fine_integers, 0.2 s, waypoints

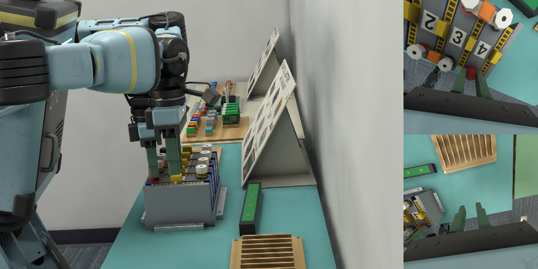R 375 -330 207, 0 -2 -100, -10 -99 2, 24. L 310 -95 125, 1 0 -100, 13 -99 0, 22. Base. Camera 440 -1474 572, -1 97 -26, 100 -1 -9
37469,-32980,20681,31194,-1600,37,2424,31026,-9502,12536,31333,2014,90,2212,0,0,0

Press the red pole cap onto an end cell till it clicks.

37553,-32972,20789,31316,-1640,46,2424,31116,-9458,12336,31354,2025,91,3612,-59,-21,2
